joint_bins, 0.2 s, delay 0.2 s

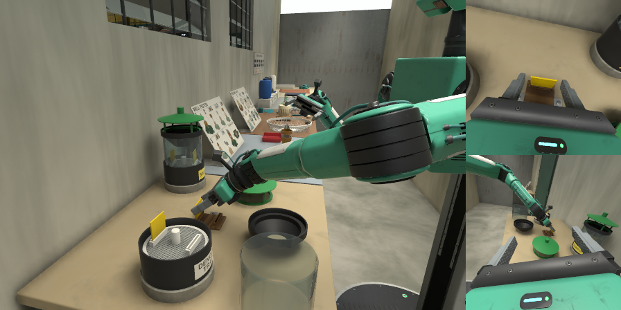R joints 2 30 20 136 -78 70 -57, 439 -224 1111, 42 91 -7, 84 -36 40, 110. L joints 88 37 -113 96 27 -47 -92, 749 171 900, 78 -10 -62, -13 -99 -1, 70. Torso joints 640. Base. Camera 567 873 1290, 12 -94 -32, -99 -12 -1

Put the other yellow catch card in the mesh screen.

128 128 128 128 128 128 128 255 126 127 128 125 127 130 128 163 128 128 128 128
